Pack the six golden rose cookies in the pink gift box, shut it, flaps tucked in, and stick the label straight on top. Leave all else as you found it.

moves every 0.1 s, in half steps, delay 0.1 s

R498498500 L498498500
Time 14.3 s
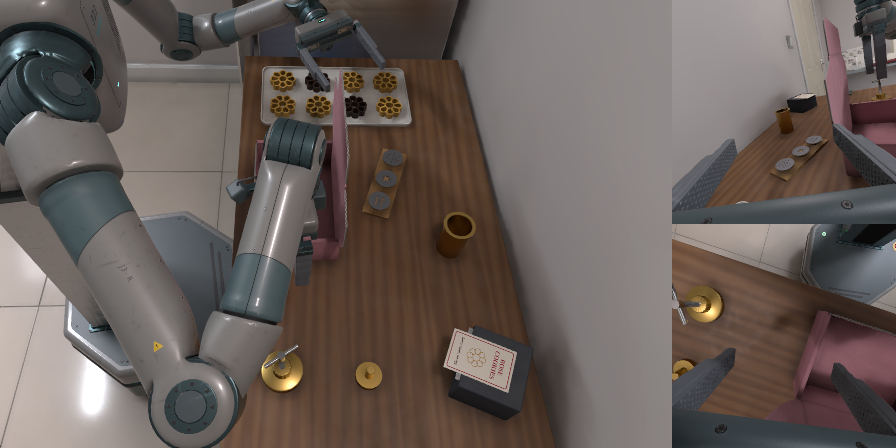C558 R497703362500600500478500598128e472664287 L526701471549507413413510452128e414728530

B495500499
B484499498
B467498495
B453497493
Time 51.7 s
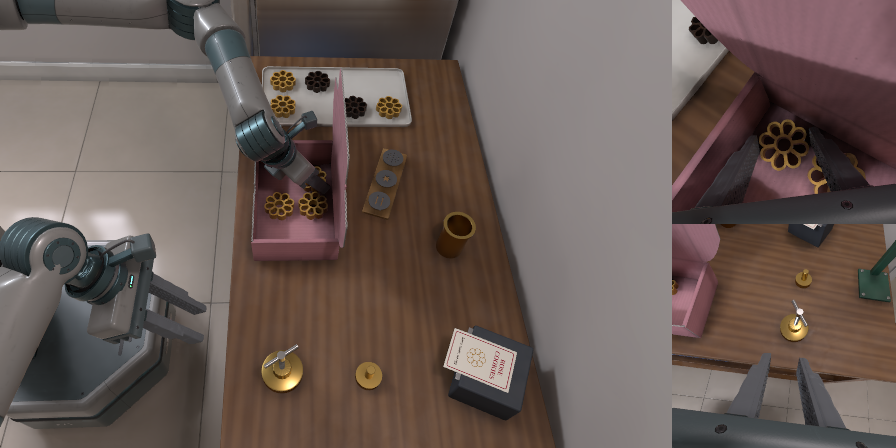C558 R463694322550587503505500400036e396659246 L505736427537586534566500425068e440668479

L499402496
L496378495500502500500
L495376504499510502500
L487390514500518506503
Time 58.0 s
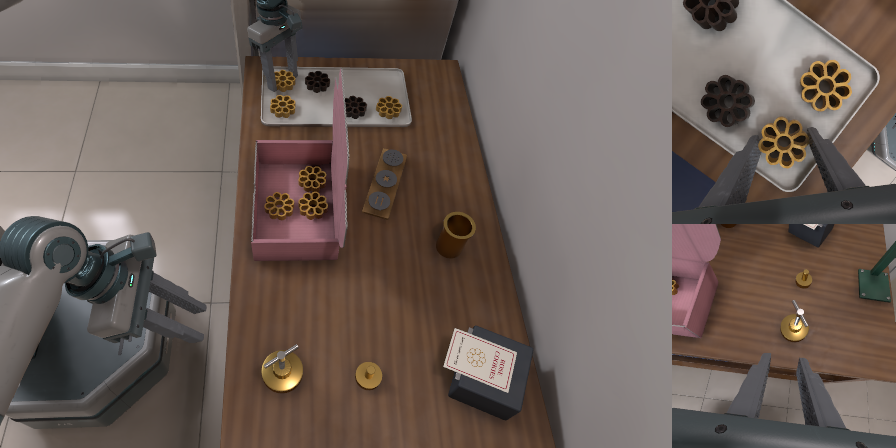C558 R463694322550587502505500400036e396659246 L483735502510599490433500425063e398664544

Re502500501 L499378488500492500500e511446495
L500382463500480500500
L501406437500468500500
L503440416500456500500
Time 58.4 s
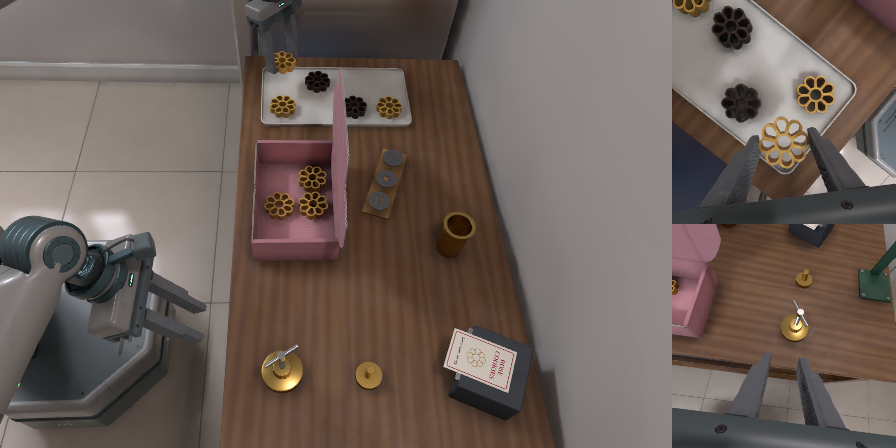C558 R463693322550587502505500400036e396659246 L483719499511599491438500422063e399657544

L505468407500450500500
L504486405500448500500
L504494403500448500500
L503498401500448500500
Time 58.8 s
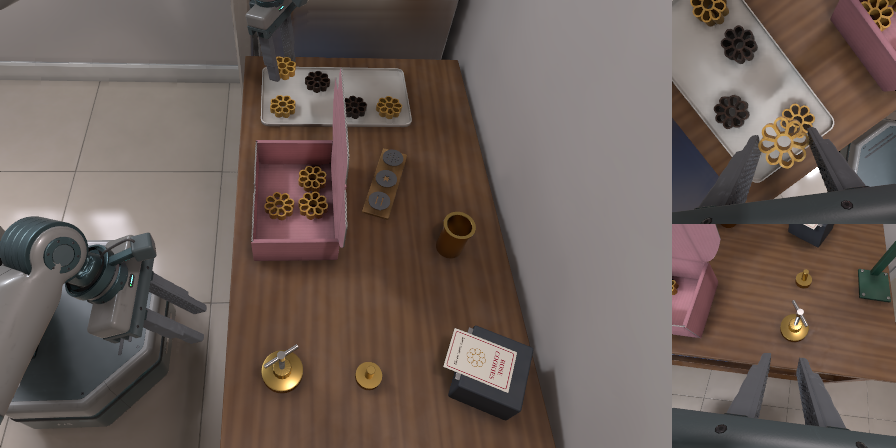C558 R463694322550587502505500400036e396659246 L484713485513599494460500408063e405654540

L503498401500448500500
L503498401500448500500
L504498403500448500500e555490439
L504498403500448500500
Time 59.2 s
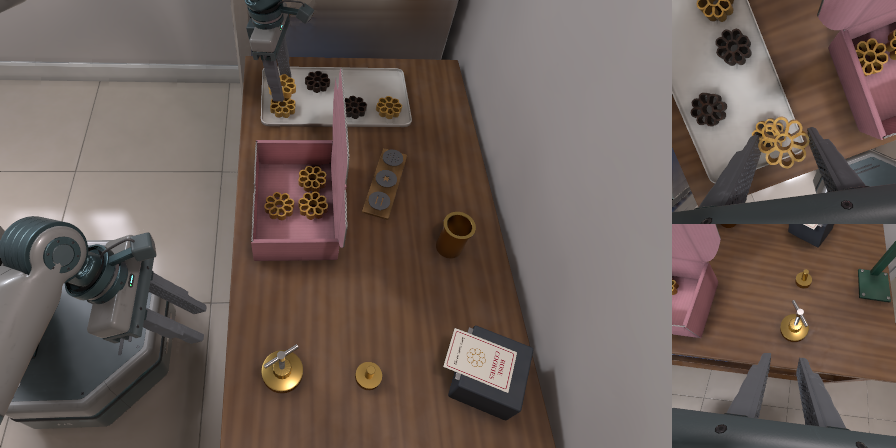C558 R463694322550587502505500400036e396659246 L485713470514599498486500401063e413653532

L504498403500448500500
L502498404500448500500
L502498404499446498500
L502498404499446498500
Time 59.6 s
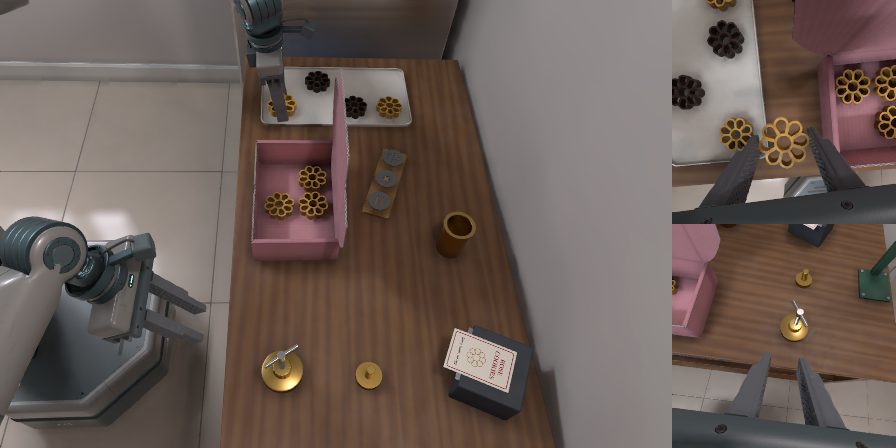C558 R463694322550587502505500400036e396659246 L486713455514599502514500401063e422651521

L502498404499446498500
L502498404500448500500
L502498404500448500500
L502498404500448500500
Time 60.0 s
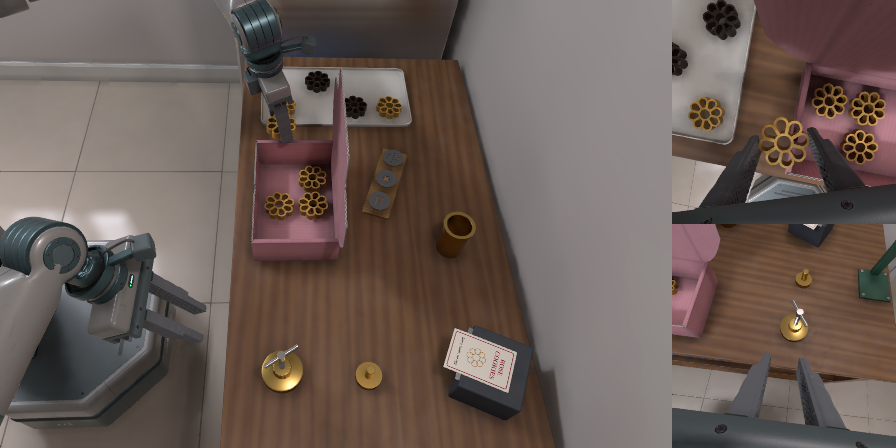C558 R463694322550587502505500400036e396659246 L486713440513599506542500409063e430651509

L501502408499450498500
L502516425499458498500
L499528446499470498500
L498528471
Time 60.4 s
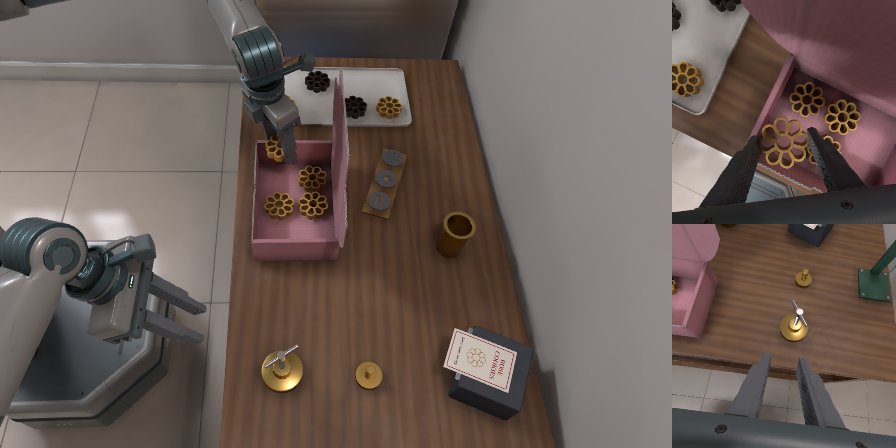C558 R463694322550587502505500400036e396659246 L487714426511599509563500423063e436651495

L499518488
hold
hold
hold
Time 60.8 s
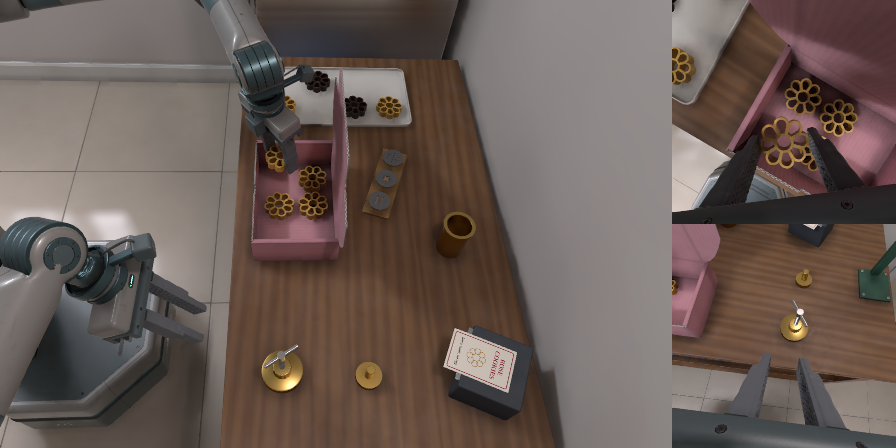C558 R463694322550587503505500400036e396659246 L487718424511599510567500426063e437653491

hold
hold
L497498503
L497498505
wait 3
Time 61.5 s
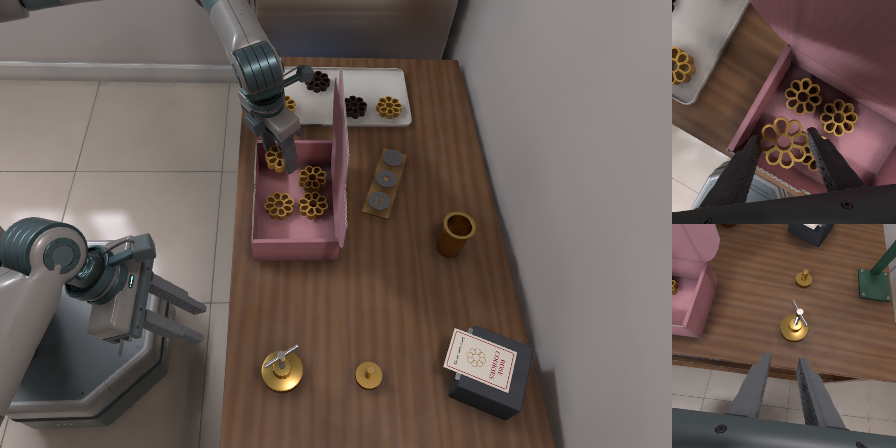C558 R463694322550587503505500400036e396659246 L487718424511599510567500426063e437653491

hold
L496532501499498502500
L496566501
L496594501
L497598503
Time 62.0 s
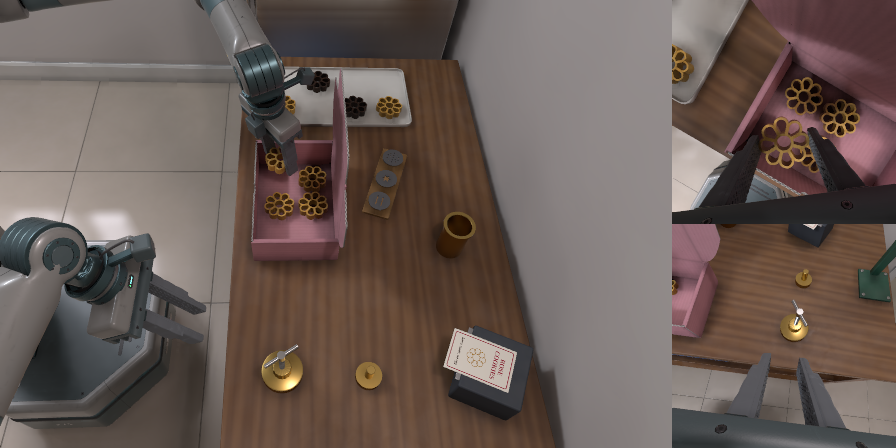C558 R463694322550587503505500400036e396659246 L487721424510599509567500426063e437655491

L496580501
L497556503
L498534501
L499516502
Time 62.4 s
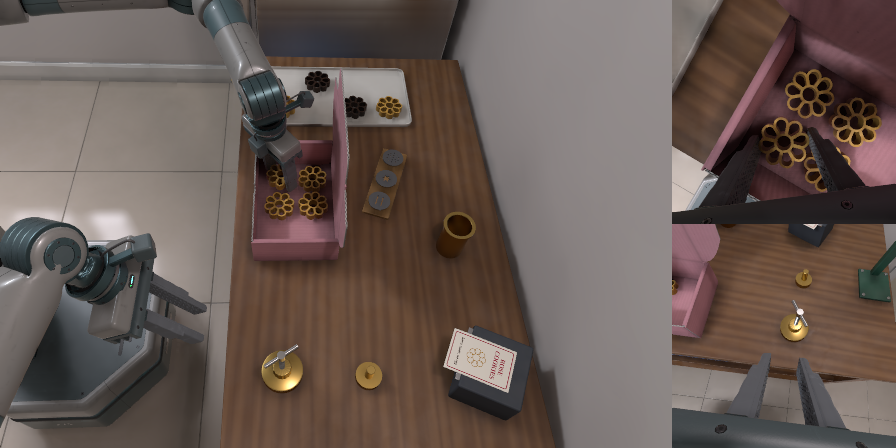C558 R463694322550587503505500400036e396659246 L487735424510599509568500426063e437663491

L498508501
L499502502500500500508
hold
hold
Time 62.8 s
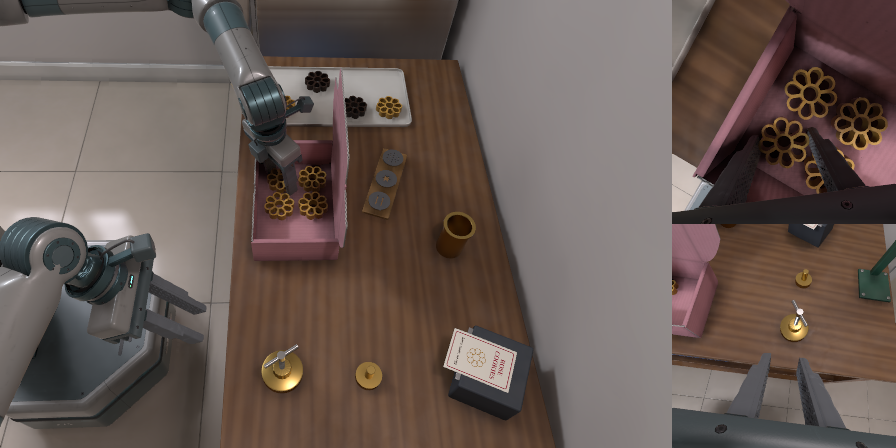C558 R463694322550587503505500400036e396659246 L487737424510599509568500426071e437665491

hold
L496494501
L498472499e503482495
L497442497e503464497
L499406496e506444492
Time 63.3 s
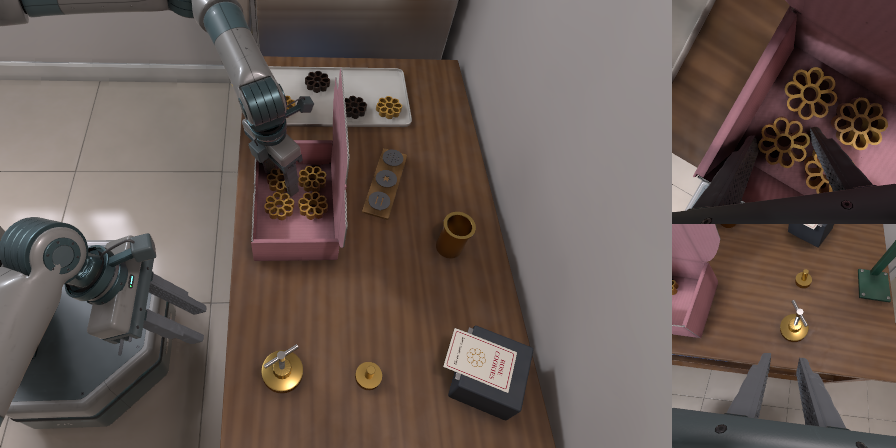C558 R463694322550587503505500400036e396659246 L487737424510599509568500426071e437664491

L499382496499500498500
L500378500501508496500
L499390511504516491500
L500424523506528486500
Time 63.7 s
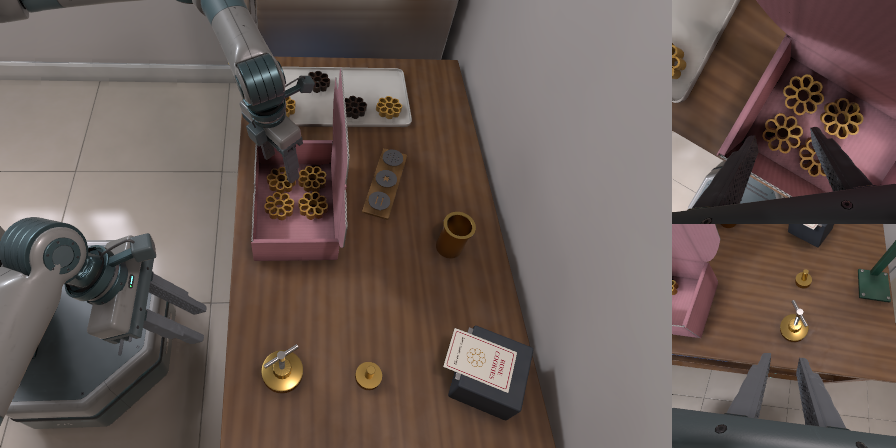C558 R463694322550587503505500400036e396659246 L487724423510599509568500426071e437655491

L502456535507534481500
L504480545509540479500
L508494556510542478500
L514496573510544476500
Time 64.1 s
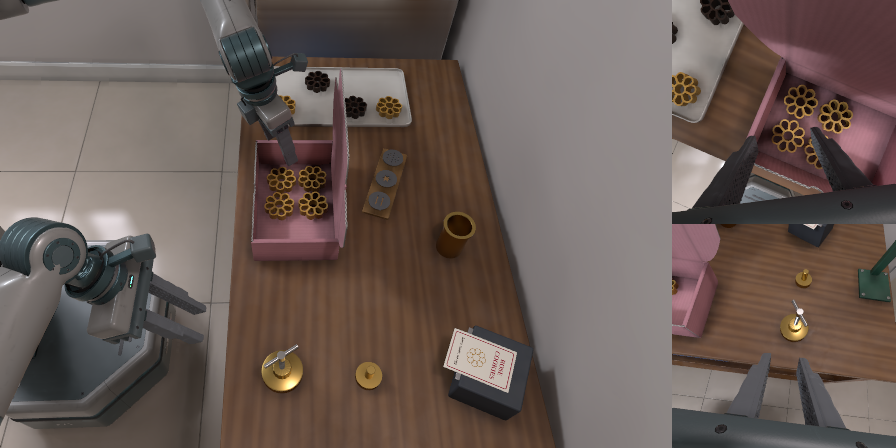C558 R463694322550587503505500400036e396659246 L488712427521597510554497416071e435649497

L522498592510542476504
L530498612509542479500
L534498628509540479500
L541496636509538481500e431506607
